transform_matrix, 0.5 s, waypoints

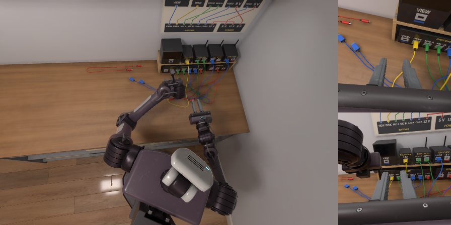R 489 0 260, 83 56 -8, 56 -83 0, 20. L 595 198 171, 56 44 -70, 62 -78 1, 29. Base. Camera 42 93 1149, 34 2 -94, 39 -91 12
right matrix: 0.068 0.558 0.827 0.489 0.051 -0.830 0.556 0.000 0.996 0.004 -0.085 0.260; gripper: 0.020
left matrix: 0.548 0.621 0.560 0.595 0.441 -0.783 0.438 0.198 0.711 0.007 -0.703 0.171; gripper: 0.029
base: 0.000 0.000 0.000

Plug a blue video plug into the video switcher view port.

right matrix: 0.068 0.558 0.827 0.489 0.052 -0.830 0.555 0.000 0.996 0.005 -0.085 0.260
left matrix: 0.319 0.890 0.324 0.556 0.630 -0.455 0.629 0.300 0.708 0.004 -0.707 0.122
